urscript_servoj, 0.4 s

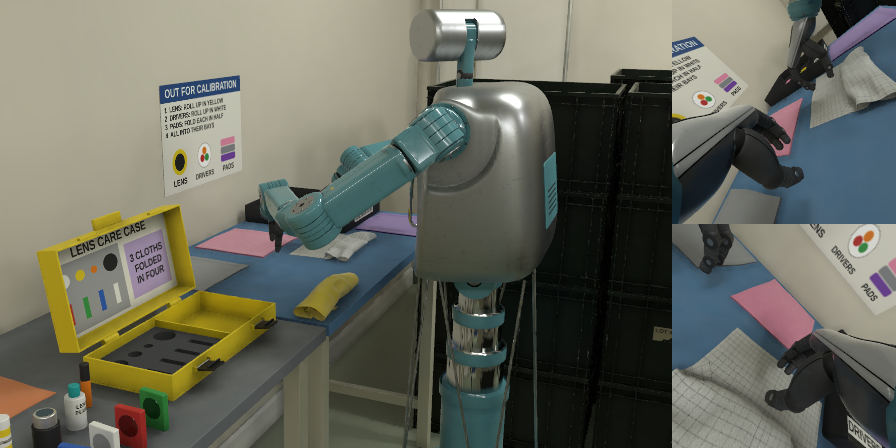R joints 65 44 -80 111 33 -74 72, 493 -171 871, -6 0 -100, 100 -1 -6, 38, tips 15 20 124, 21 73 125, 4 73 125. L joints 54 32 -63 92 64 -41 -11, 530 39 887, 13 -22 -97, -51 82 -26, 40, tips 15 -19 124, 21 -74 125, 4 -74 125. Torso joints 325. Base. Camera -378 1782 1462, 38 -89 -26, -92 -39 1
servoj([1.1294, 0.7608, -1.4033, 1.9347, 0.5676, -1.2943, 1.2580]) # right
rq_move(155) # right
set_thumb([0.015, 0.020, 0.124]) # right
set_index([0.021, 0.073, 0.125]) # right
set_middle([0.004, 0.073, 0.125]) # right
servoj([0.9490, 0.5529, -1.0976, 1.6024, 1.1244, -0.7182, -0.2000]) # left
rq_move(149) # left
set_thumb([0.015, -0.019, 0.124]) # left
set_index([0.021, -0.074, 0.125]) # left
set_middle([0.004, -0.074, 0.125]) # left
set_torso([0.325])
set_base([0.000, 0.000, 0.0000])

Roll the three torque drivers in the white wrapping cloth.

servoj([1.1236, 0.7869, -1.3958, 2.0119, 0.4826, -1.3159, 1.3027]) # right
rq_move(152) # right
